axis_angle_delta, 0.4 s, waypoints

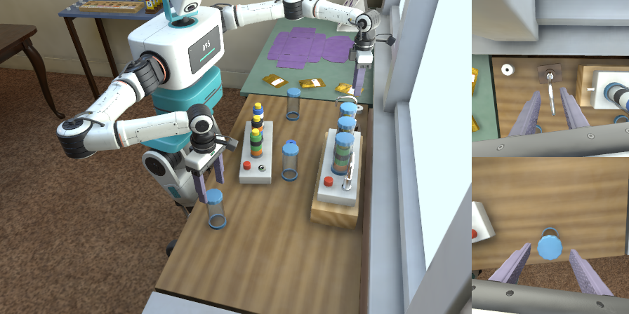R 342 -367 163, 0 0 -100, -8 -100 0, 80. L 621 265 206, 0 0 -100, 33 -94 0, 40. Base. Camera 795 -985 946, -38 65 -66, 89 45 -7

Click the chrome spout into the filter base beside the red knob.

left position: 0.2 0.0 -6.2; rotation: -0.05 -0.01 -1.00 0.5
base: 0.0 0.0 0.0
